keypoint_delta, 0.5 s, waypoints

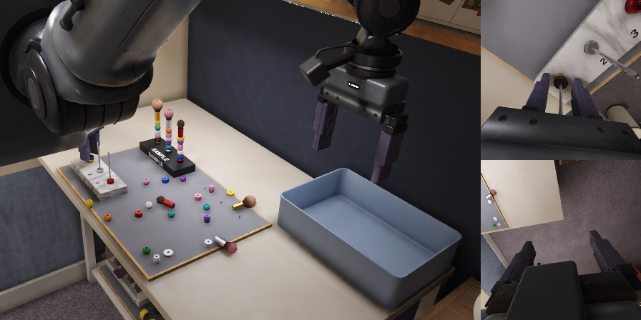R 176 306 573, 0 100 0, 63 0 -78, 94. L -405 726 1262, 0 100 0, -36 0 -93, 38. Base. Camera 792, 4 49 87, 100 -7 0

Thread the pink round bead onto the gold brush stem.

R500500500 L503435499499501500499501500 B500500500
